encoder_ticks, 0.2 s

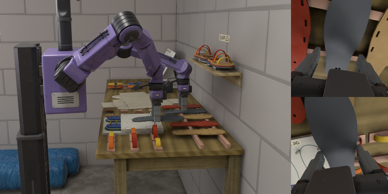R joints 137 23 40 116 -39 -62 84, 432 -113 91, 1 0 -100, -11 -99 0, 77. L joints 107 16 43 55 -27 -81 41, 648 199 51, 0 0 -100, -11 -99 0, 87. Torso joints 688. Base. Camera 96 -1624 520, 18 96 -21, 98 -19 0
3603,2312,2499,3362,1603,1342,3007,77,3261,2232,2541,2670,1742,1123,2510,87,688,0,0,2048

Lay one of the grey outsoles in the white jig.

3631,2224,2558,3427,1619,1395,3112,72,3262,2232,2542,2671,1742,1123,2510,87,687,0,0,2048
